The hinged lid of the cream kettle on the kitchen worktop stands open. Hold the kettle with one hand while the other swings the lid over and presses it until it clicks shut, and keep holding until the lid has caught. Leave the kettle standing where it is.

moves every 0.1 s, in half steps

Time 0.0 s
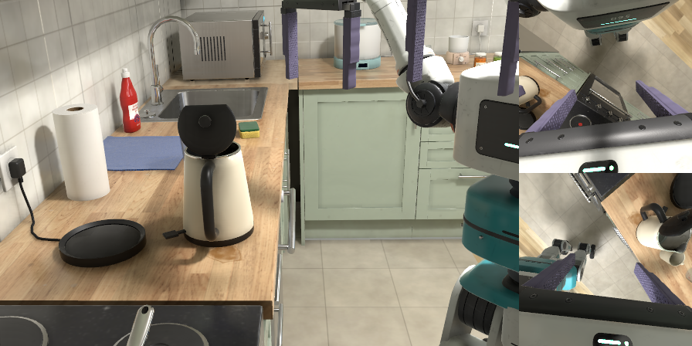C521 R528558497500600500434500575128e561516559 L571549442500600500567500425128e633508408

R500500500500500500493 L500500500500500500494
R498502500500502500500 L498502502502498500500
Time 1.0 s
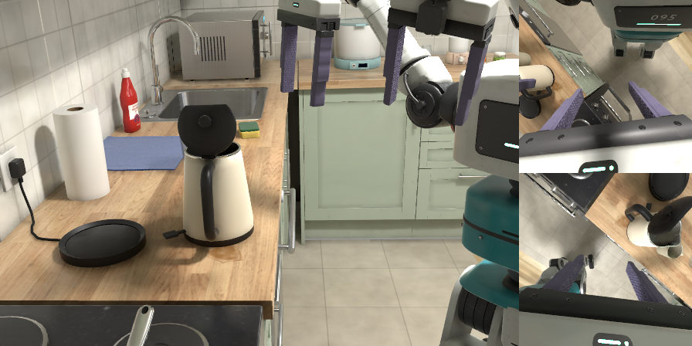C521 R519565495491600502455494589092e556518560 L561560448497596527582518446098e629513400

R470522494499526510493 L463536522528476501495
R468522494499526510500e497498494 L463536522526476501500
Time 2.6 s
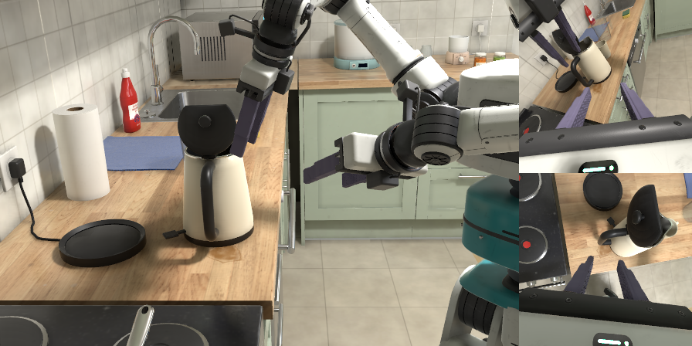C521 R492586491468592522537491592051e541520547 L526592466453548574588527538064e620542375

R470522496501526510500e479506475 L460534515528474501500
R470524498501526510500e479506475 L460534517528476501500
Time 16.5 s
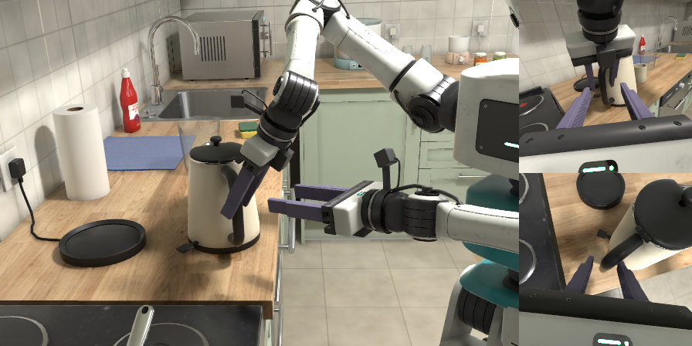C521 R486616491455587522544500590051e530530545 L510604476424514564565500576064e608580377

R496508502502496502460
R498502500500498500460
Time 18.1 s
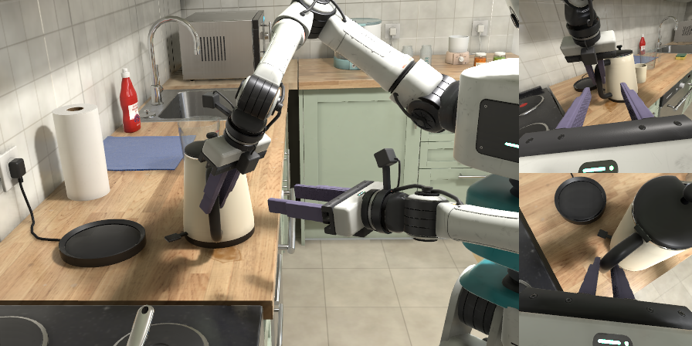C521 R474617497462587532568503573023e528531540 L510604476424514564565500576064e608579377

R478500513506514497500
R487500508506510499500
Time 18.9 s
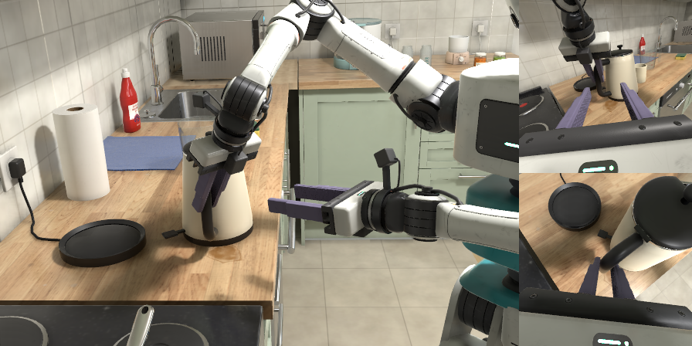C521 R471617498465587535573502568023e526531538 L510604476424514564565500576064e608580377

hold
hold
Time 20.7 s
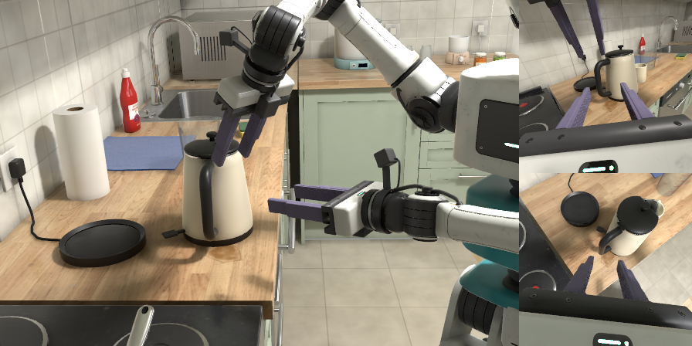C521 R487588487466587537573500568051e534521533 L510604476424514564565500576064e608580377

R500500500
hold
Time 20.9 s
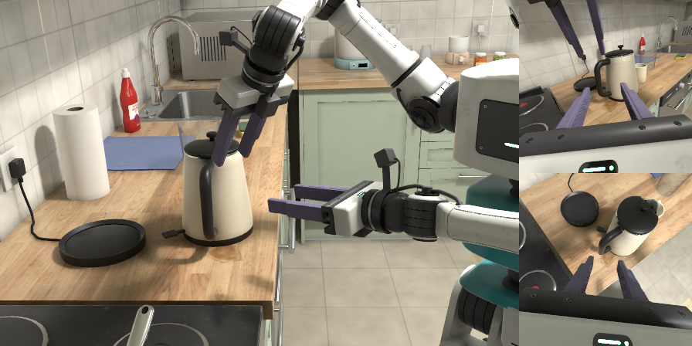C521 R487588487466587537573500568051e534521533 L510604476424514564565500576064e608580377

hold
hold
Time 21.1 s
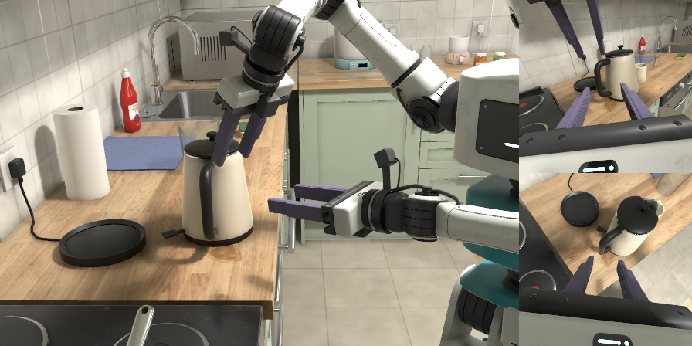C521 R487588487466587537573500568051e534521533 L510604476424514564565500576064e608580377

hold
hold
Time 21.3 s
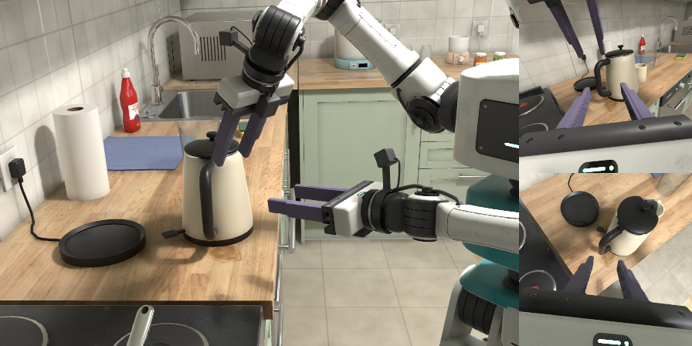C521 R487588487466587537573500568051e534521533 L510604476424514564565500576064e608580377

done
